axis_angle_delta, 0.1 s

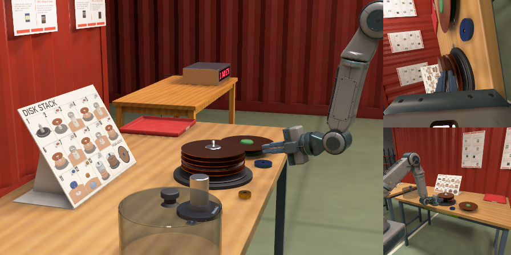R 629 -214 93, 87 -41 -26, -21 16 -96, 5. Base. Camera 667 1349 547, 12 -96 -24, -99 -12 0

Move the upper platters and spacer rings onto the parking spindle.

position: 1.3 2.1 -2.1; rotation: -0.34 -0.60 0.73 14.9; gripper: 0.7
base: 0.0 0.0 0.0
